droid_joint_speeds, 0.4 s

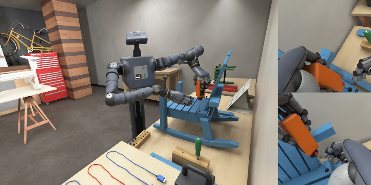R joints 58 17 -73 99 37 -33 99, 508 186 326, -18 88 -43, 98 20 0, 64, tips 15 7 124, 21 86 125, 4 87 125, -12 87 121, -28 89 109. L joints 122 55 -115 114 73 -67 65, 552 243 400, 1 2 -100, -100 -5 -1, 36, tips 9 -22 123, 22 -71 125, 5 -76 126, -14 -71 122, -27 -69 109. Torso joints 718. Base. Camera 1236 -391 664, -91 29 -30, 33 94 -7

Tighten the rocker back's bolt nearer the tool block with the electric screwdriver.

[0.00, 0.00, 0.00, 0.00, 0.00, 0.00, 0.00, 0.33, 0.000, 0.000, 0.000, 0.000, 0.000, 0.000, 0.000, 0.000, 0.000, 0.000, 0.000, 0.000, 0.000, 0.000, 0.000, -0.05, 0.15, 0.07, -0.04, 0.22, 0.27, -0.72, 0.79, -0.006, 0.007, 0.003, -0.001, -0.004, 0.002, 0.000, 0.000, 0.000, 0.001, 0.004, 0.001, 0.000, 0.000, 0.000, 0.000, 0.000, 0.000, 0.000]
